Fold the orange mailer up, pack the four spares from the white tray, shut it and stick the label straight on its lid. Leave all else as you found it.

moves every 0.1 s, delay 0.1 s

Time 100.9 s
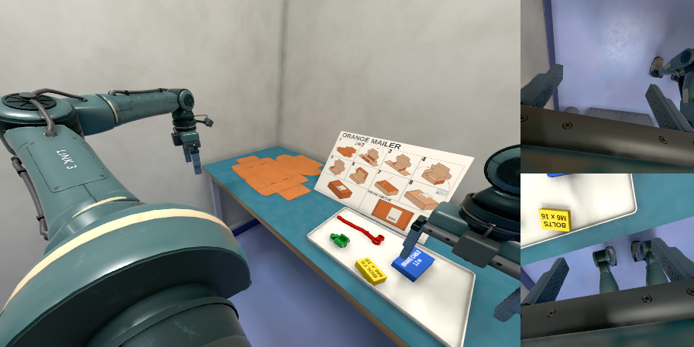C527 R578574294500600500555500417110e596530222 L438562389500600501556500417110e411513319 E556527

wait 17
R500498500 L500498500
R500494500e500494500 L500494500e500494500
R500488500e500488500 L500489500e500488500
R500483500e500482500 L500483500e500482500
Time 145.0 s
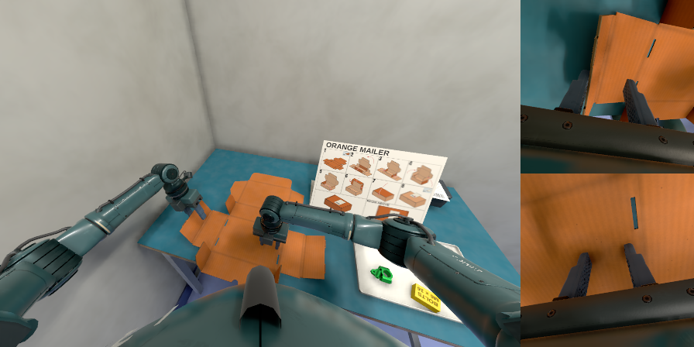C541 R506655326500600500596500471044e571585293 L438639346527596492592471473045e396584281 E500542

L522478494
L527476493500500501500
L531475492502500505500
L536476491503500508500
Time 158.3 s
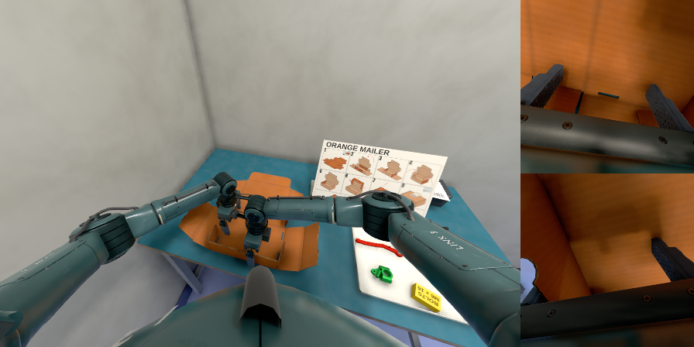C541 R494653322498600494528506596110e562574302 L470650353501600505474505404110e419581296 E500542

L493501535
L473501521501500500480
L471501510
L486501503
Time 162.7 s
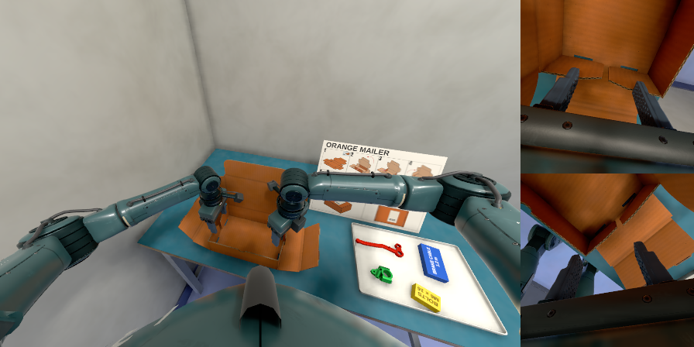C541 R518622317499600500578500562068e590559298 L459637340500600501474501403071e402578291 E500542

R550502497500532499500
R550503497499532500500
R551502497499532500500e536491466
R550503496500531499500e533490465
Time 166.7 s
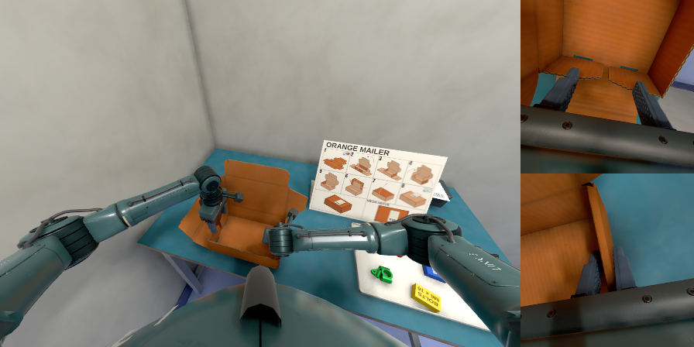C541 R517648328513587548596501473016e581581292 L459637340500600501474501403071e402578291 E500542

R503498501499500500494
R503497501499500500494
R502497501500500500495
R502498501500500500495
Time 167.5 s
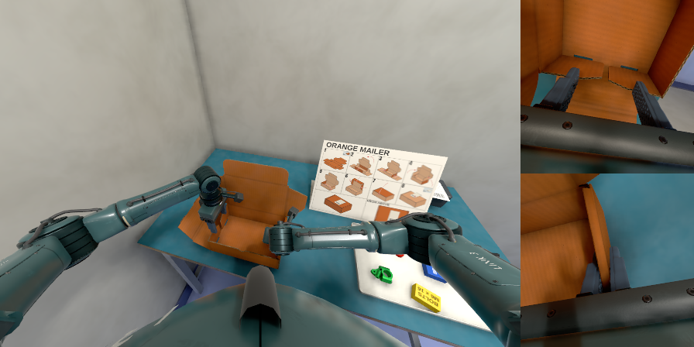C541 R518648328514587547596498473008e582580292 L459637340500600501474501403071e402578290 E500542

R501515501
R501519501
R501523501499500500508
R500524500
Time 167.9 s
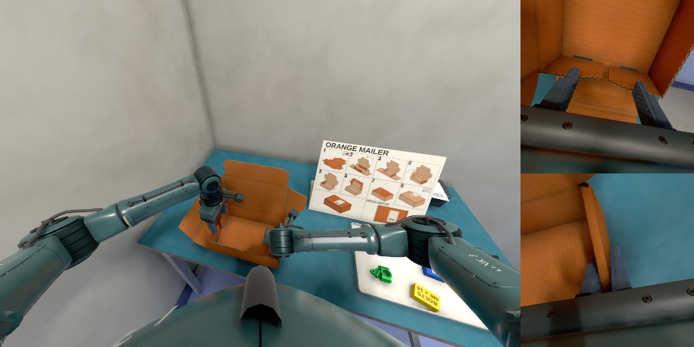C541 R518650329514587548596500473010e581582292 L459637340500600501474501403071e402578291 E500542

R500522500
R500522500e498505498
R500521501
hold
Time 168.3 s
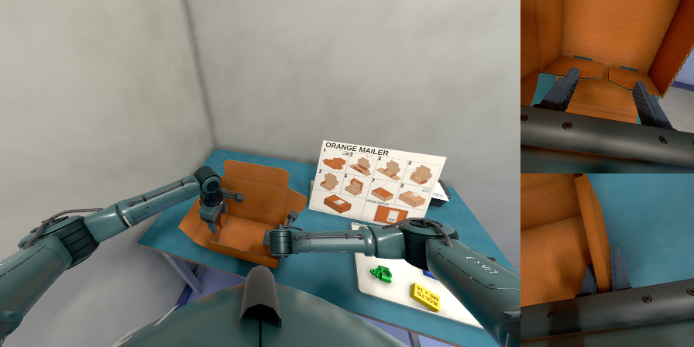C541 R518653329513588546596500472010e581583292 L459637340500600501474501403071e402578291 E500542

hold
hold
R503516501501499496518
R505514501500499493500
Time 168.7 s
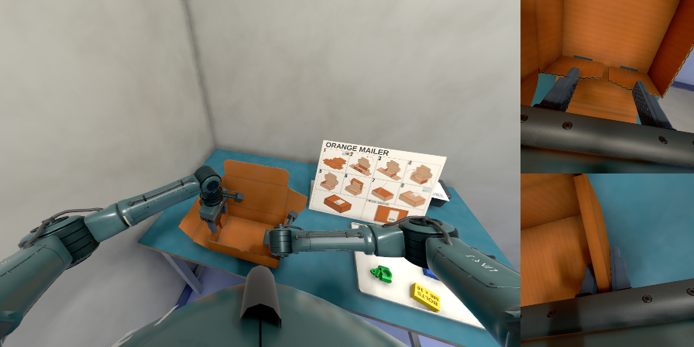C541 R518653329513588545596500472010e580582292 L459637340500600501474501403071e402578292 E500542

R506514501500500491500
R506515501501501491500
R505515501502501493500
R504514502502501495500
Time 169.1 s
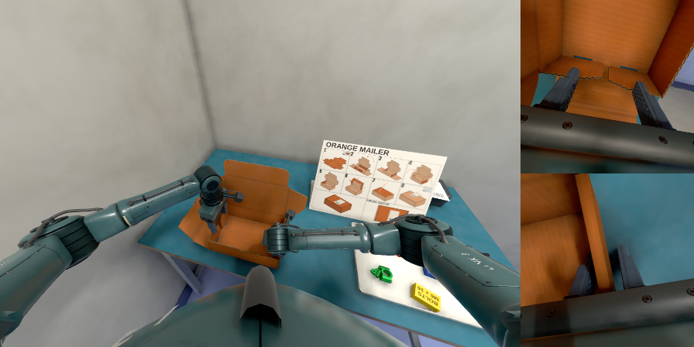C541 R519653328519589543596492474028e578582293 L459637340500600501474501403071e402578291 E500542

R502508502503501500500
R499502503504502504500
R500500503504502503500
hold
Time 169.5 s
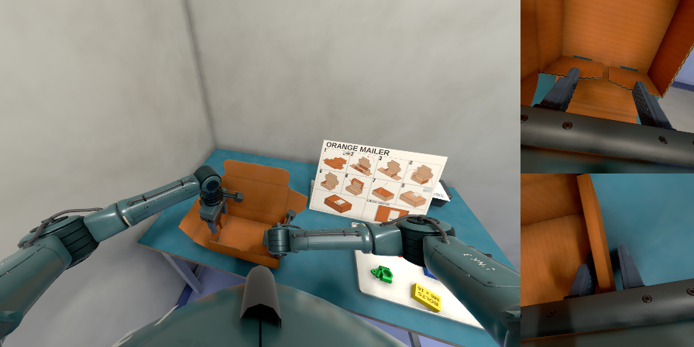C541 R518652328516589544596495474028e580582292 L459637340500600501474501403071e402578291 E500542

hold
R501503501501500499500
L499505499499499500497
L495485502499496500500
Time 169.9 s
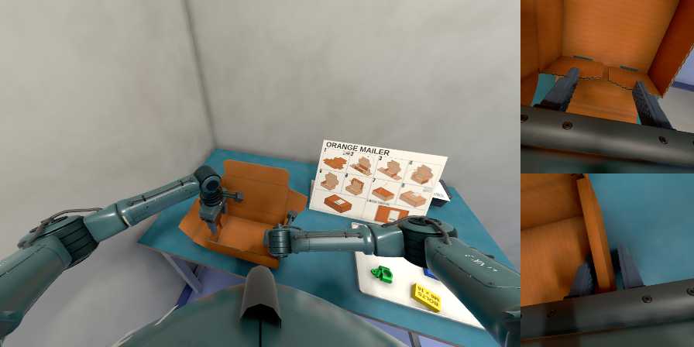C541 R518652328516588546596497473028e580582291 L459637340500600501474501403071e402578291 E500542

L491462505499492500500
L484458508500482500500
L477472507500473500500e486487497
L473484508500468500500
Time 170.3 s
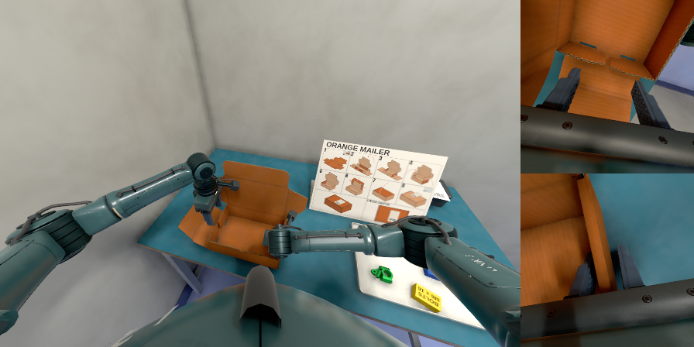C541 R518652328516588546596497473028e580582291 L455625341500600500487500401068e399574291 E500542

L471487508500467500500
L472492508500467500500
L470495508500468500500
L468499509500468500500
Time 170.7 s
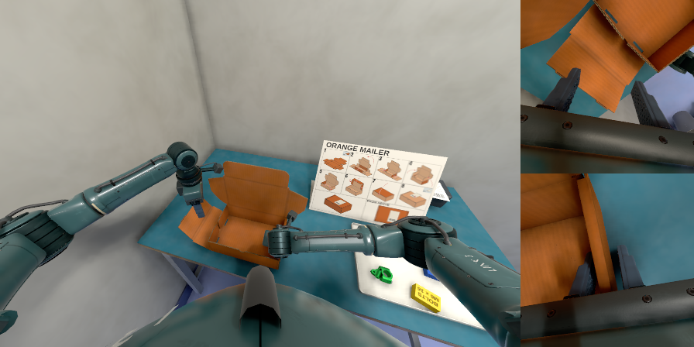C541 R518652328516588546596497473028e580582291 L444620344500600500533500406068e394571288 E500542

L468502509500468500500
L467504509500467500500
L467504509500467500500
L467504509500468500500
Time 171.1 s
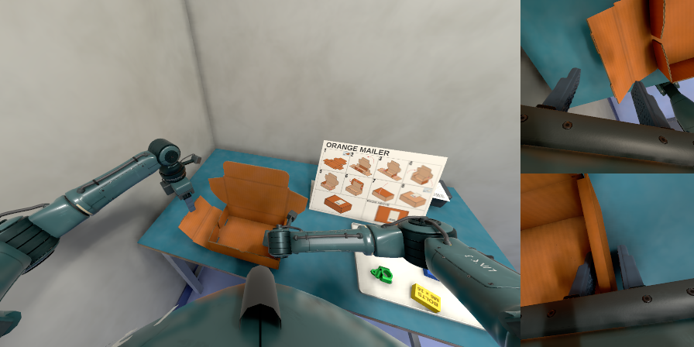C541 R518652328516588546596497473028e580582291 L430620348500600500572500431068e390571285 E500542

L470508508500470500500
L479525506500476500500
L488540503500484500500
L496532501500492501500
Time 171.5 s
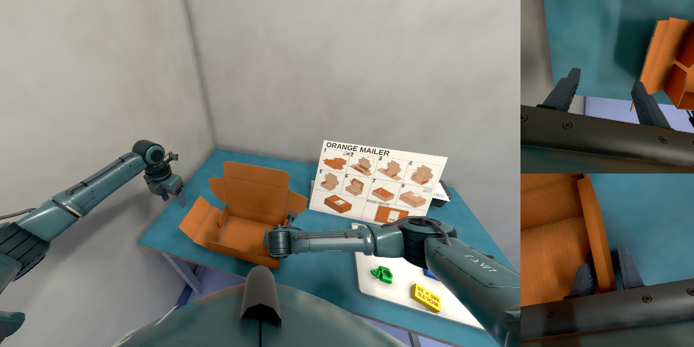C541 R518652328516588546596497473028e580582291 L418624351501600500594499467068e388572282 E500542

L499512501
hold
hold
L510500498
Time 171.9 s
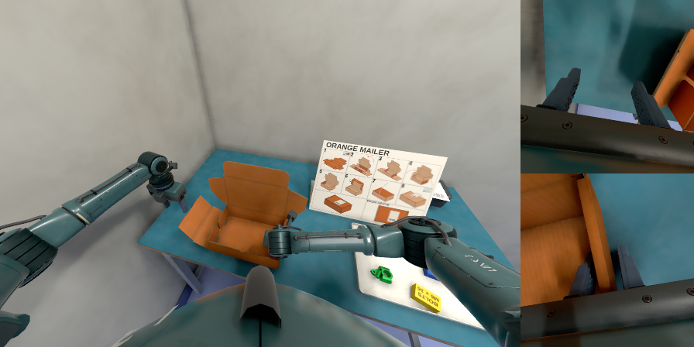C541 R518652328516588546596497473028e580582291 L417632351500600500597500474068e389575282 E500542

L521498495500500499500
L537487491499500495500e503500504
L546476488497500491500
L549478487497500490500
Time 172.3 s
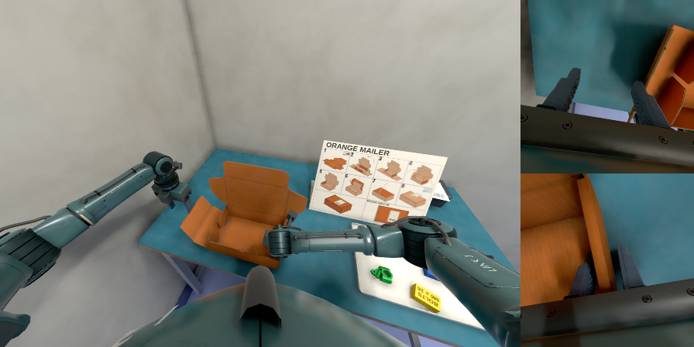C541 R518652328516588546596497473028e580582291 L425630349502600500597498474068e390576282 E500542

L546486488497500490500
L543495489497500491500
L541502490497500491500
L540515490496500486500
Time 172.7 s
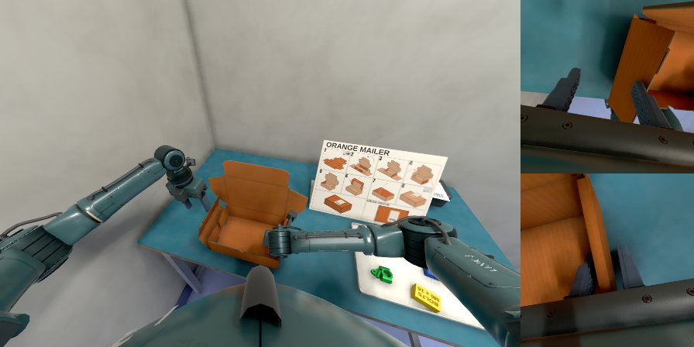C541 R518652328516588546596497473028e580582291 L444623344516599496595483474068e394577284 E500542

L538526490495500481500
L528529493496500483500
L517527496498500490500
L509525498
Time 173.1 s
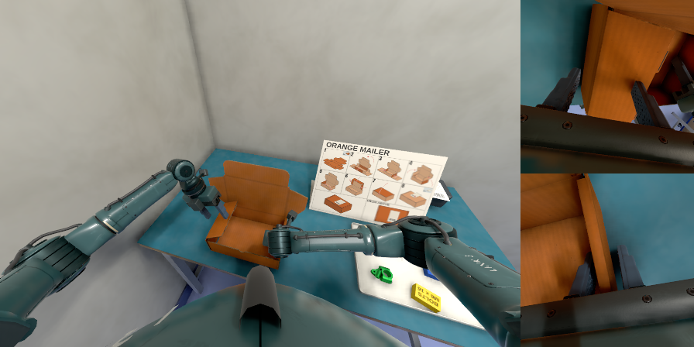C541 R518652328516588546596497473028e580582291 L459631340537592490589461476068e399585282 E500542

L505523499502499501491
L507516501511497506500
L510509503520494509489
L508510504525493510500
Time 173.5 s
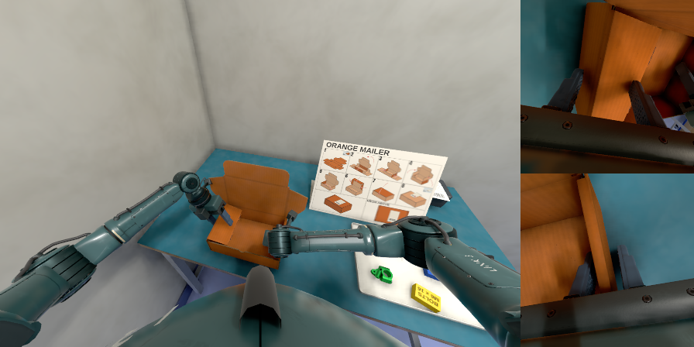C541 R518652328516588546596497473028e580582291 L463640339538593496589462476059e400589279 E500542

L505515505527494509490
L501519506526495508500
L501518506523497505490
L497515505514499505490
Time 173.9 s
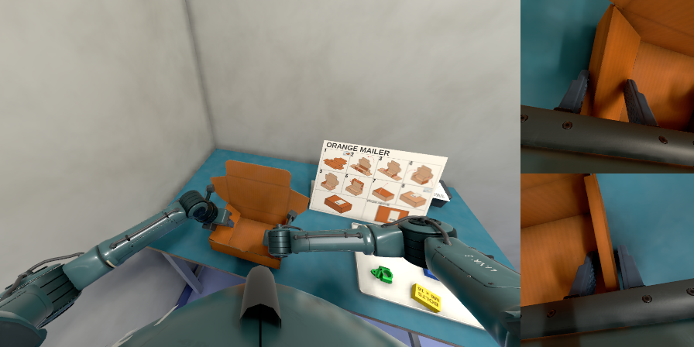C541 R518652328516588545596497473028e580582291 L463645342522591534596486475046e397592271 E500542

L496511502506500505462
L495507502502500504500
L496505502500500503500
L497504501499500502500
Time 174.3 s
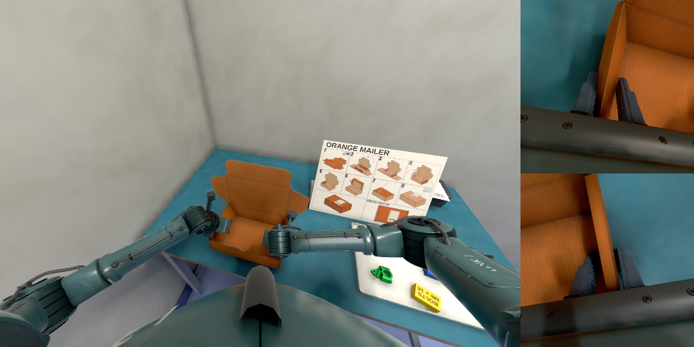C541 R518652328516588546596497473028e580582291 L461648344515587547597497474021e397594268 E500542

L499503501499501501500
L500502500500500501500
L500500500
L500498500
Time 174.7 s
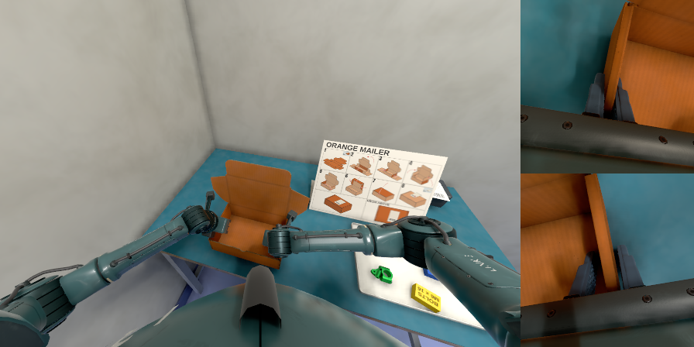C541 R518652328516588546596497473028e580582291 L459648344513587547596500473008e397594268 E500542

L500497501
hold
hold
L500499501
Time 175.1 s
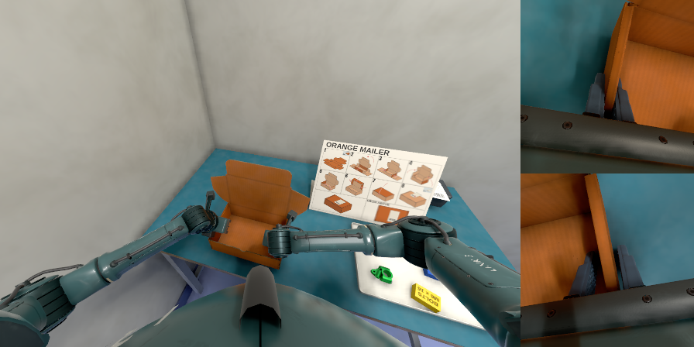C541 R518652328516588546596497473028e580582291 L459647344512587547596501473008e397594268 E500542

hold
hold
L500508501499499499508
L501516501
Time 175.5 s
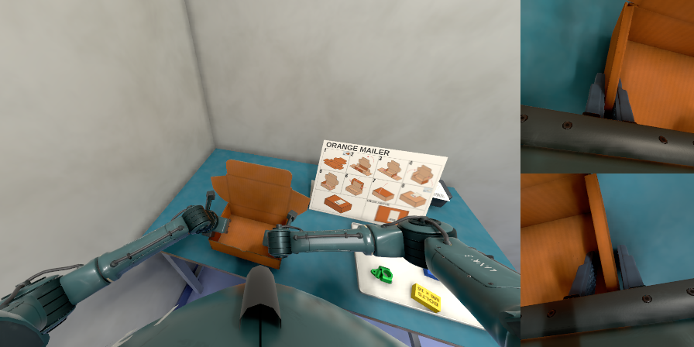C541 R518652328516588546596497473028e580582291 L459647344512587547596501473008e397594268 E500542

L500520500e503503499
L500524499499499501508
L500526498
L500523498
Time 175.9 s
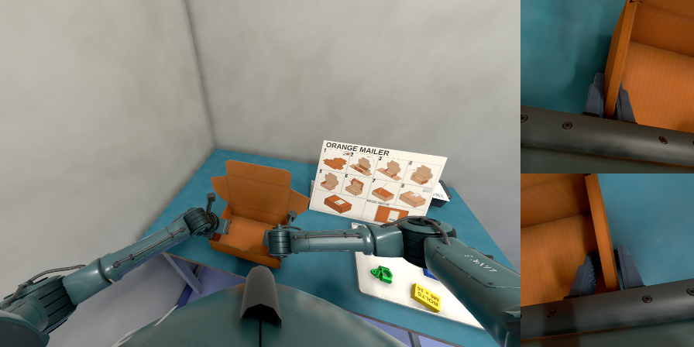C541 R518652328516588546596497473028e580582292 L460651345513587548596500474009e397594269 E500542

L500524498
L500524498500500500500
hold
hold
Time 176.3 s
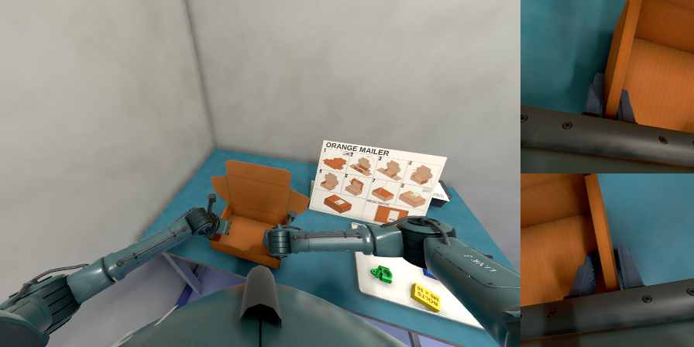C541 R518652329516587546596497473028e580582292 L460652345513588546597500474010e398595269 E500542

hold
L498519499502500504518
L496516500503500507500
L495516500503500508500
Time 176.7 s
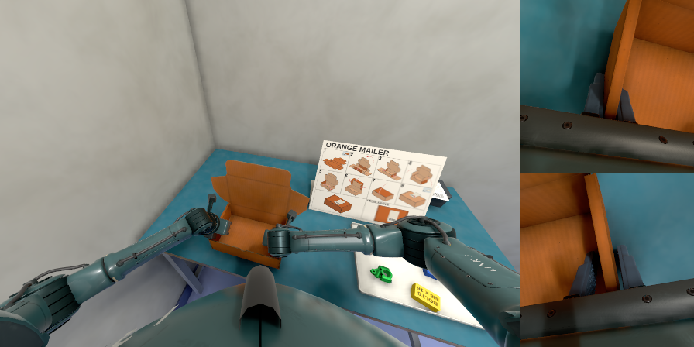C541 R518652329516588546596497473028e580582292 L459652345511588547597502474014e398595270 E500542

L496517501504500507500
hold
L499516500
L501510499501499497500
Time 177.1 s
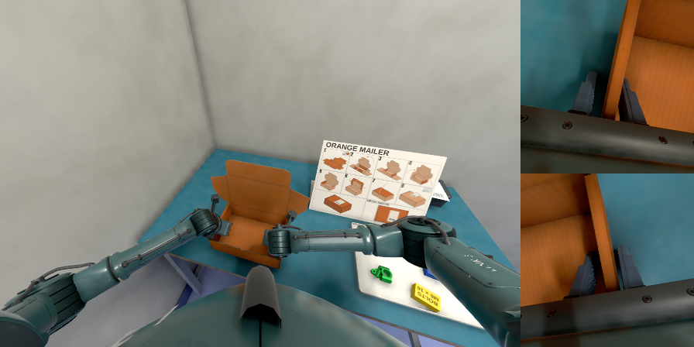C541 R518652329516587546596497473028e580582292 L458652345504588548596510473027e400595270 E500542

L503504498500499493500
L503502499501499494500
hold
hold
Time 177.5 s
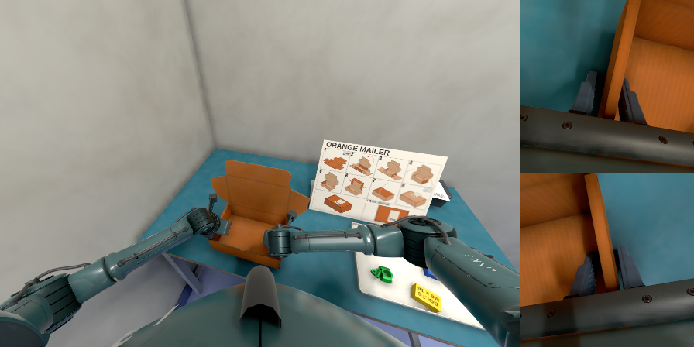C541 R518652328516588545596497473028e580582291 L459652344509588546596504474027e398595269 E500542

L500504499501500500500
hold
hold
R501478501e505489505 L500481499
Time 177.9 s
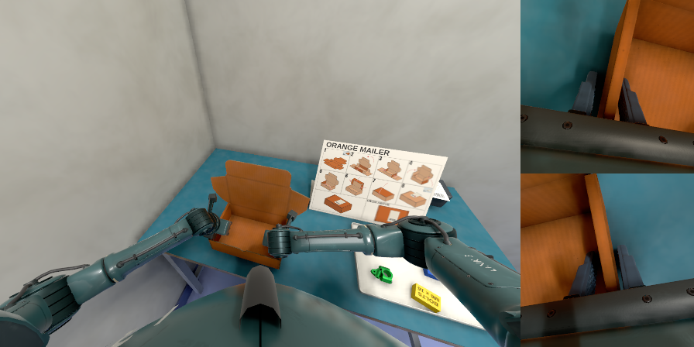C541 R518652328516588546596497473028e580582291 L459651345510587548596503474027e398595269 E500542

R503453501500500500540e511480509 L499458499
R509441500500500500540e517475509 L495443502500500500500
R519449496499501500540e524476503 L490446502498502501500
R537468492498502501539e537479490 L475457509495506503500
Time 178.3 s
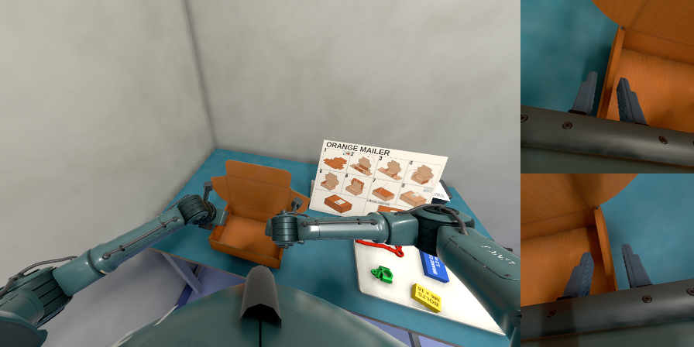C541 R521634328516588545596497473043e584576294 L458634344510588547596503474027e395591271 E500542

R552488488497502501500e549482476 L461469515492509505500
R561499486496502501500e555482466 L451476518491510506500
R562501486495503502500e552479461 L449478518490511506500
R561501487495503502500e548477457 L449479518490511506500
